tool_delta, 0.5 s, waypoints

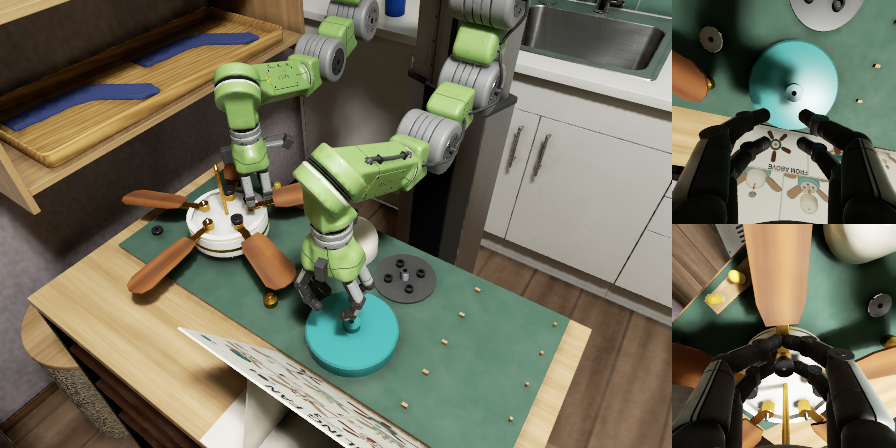R -187 678 798, 0 100 0, 31 0 -95, 0, tips 19 -8 143, 18 5 142, -18 17 146, -18 -18 146. L -20 648 495, 0 100 0, 92 0 -40, 31, tips 19 23 146, 18 -24 147, -18 -23 146, -18 24 147. Base. Camera 786, -2 69 72, 100 3 0

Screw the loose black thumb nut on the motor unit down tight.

R491516499500500620525t500486504i500517505m500504501r500497501 L500500500500500500501i500500500m500500500r500500499 B500500500
